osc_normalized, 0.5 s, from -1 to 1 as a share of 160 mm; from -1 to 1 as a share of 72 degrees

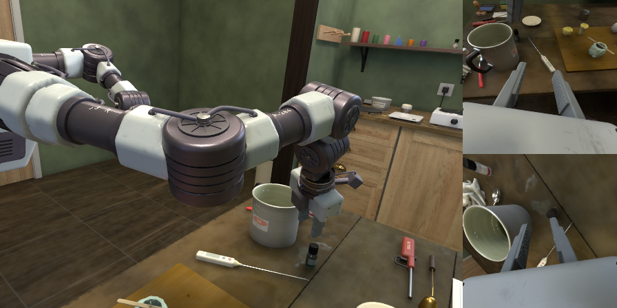R 469 -596 101, 37 10 -92, -41 -88 -26, 37. L 381 -314 148, -6 -90 -44, -96 17 -22, 50. Camera -124 -798 467, 76 56 -33, 61 -79 8

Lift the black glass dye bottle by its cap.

[0.018, -0.054, -0.060, -0.039, 0.144, 0.003, 0.29, -0.032, -0.130, -0.109, -0.076, 0.094, 0.036, 0.04]
